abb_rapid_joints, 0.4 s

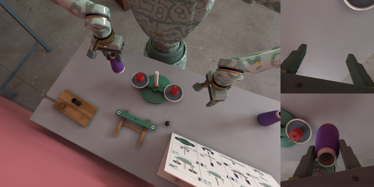R joints 124 31 -113 122 124 -83 99, 411 -108 196, 0 2 -100, 16 -99 -2, 45. L joints 101 74 -107 129 105 -90 18, 385 316 108, 1 -1 -100, -91 -42 -1, 78. Torso joints 243. Base. Camera 701 192 748, -31 -22 -93, -41 91 -8
T_ROB_R: MoveAbsJ [124.1,31.5,-113.5,122.3,124.2,-82.6,99.4], vmax, fine, tool0;
T_ROB_R: g_MoveTo 44.9;
T_ROB_L: MoveAbsJ [101.1,74.1,-107.1,129.5,104.6,-90.4,18.4], vmax, fine, tool0;
T_ROB_L: g_MoveTo 78.2;
Set_torso [242.6];
Set_base [0.0,0.0,0.0];

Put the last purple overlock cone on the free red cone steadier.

T_ROB_R: MoveAbsJ [127.4,21.2,-109.8,119.1,130.6,-82.3,104.5], vmax, fine, tool0;
T_ROB_R: g_MoveTo 35.4;
T_ROB_L: MoveAbsJ [101.0,89.5,-103.9,124.3,108.7,-92.4,-1.8], vmax, fine, tool0;
Set_base [0.1,-0.1,0.0];
